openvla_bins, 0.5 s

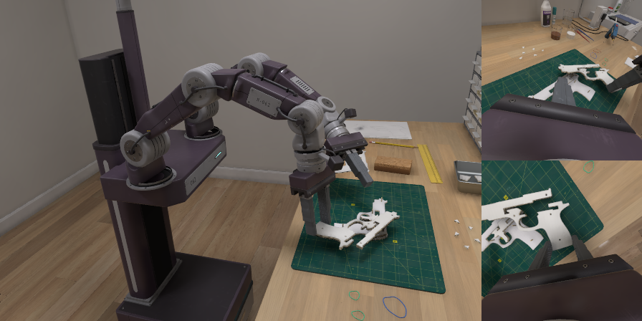R 184 151 889, 17 93 31, -71 34 -62, 48. L 332 54 987, 34 78 -53, -93 20 -30, 0. Camera 565, -7 -91 -41

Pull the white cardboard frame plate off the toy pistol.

111 155 125 132 184 152 89 128 128 128 128 128 128 3
